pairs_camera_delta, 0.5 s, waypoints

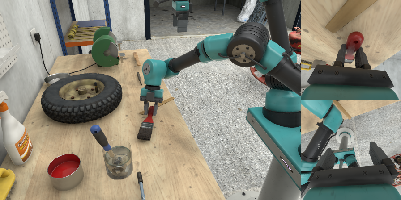R 127 -321 948, 3 85 52, -8 -52 85, 94. L 1 53 970, -7 98 17, 98 10 -16, 28. Camera 592, -3 -85 -52

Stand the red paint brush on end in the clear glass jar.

R: position x=+0 y=+0 z=+0 | L: position x=-44 y=-62 z=-54 rotation rx=+14.9 ry=-23.6 rz=+3.6 grip=-28
